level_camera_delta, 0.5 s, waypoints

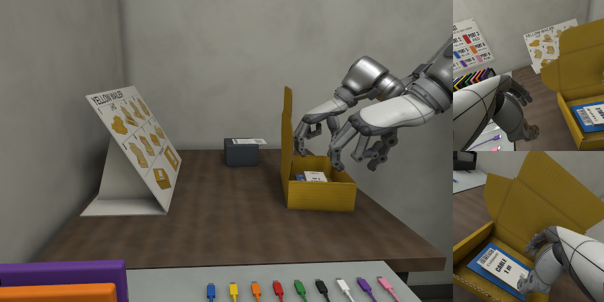R 244 210 790, -2 100 -2, -99 -1 12, 56, tips 12 13 134, 26 85 135, 7 85 136, -11 47 60. L 246 165 549, -11 94 32, 99 7 13, 51, tips 13 -17 134, 25 -84 135, 7 -84 135, -11 -43 71. Base. Camera 315, 0 26 97, 100 -1 0

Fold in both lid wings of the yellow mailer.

R506463552472520514507t500499500i500504500m500505500r500497510 L470487506534477509482t501492500i501509500m499509500r500500500 B500500500
